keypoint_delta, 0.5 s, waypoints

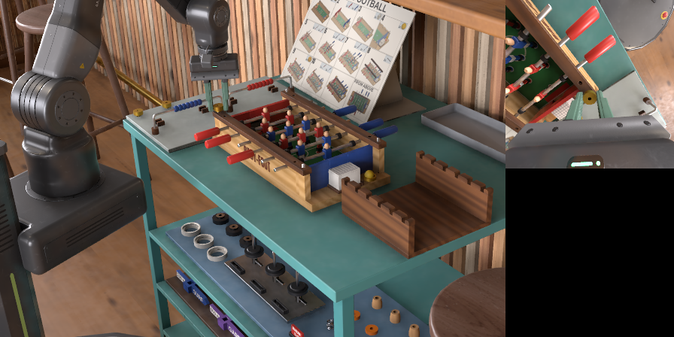R -135 784 1846, 0 100 0, -100 0 1, 25. Base. Camera 897, -3 46 89, 100 7 0

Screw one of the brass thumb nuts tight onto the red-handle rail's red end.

R500500500507500479493500525
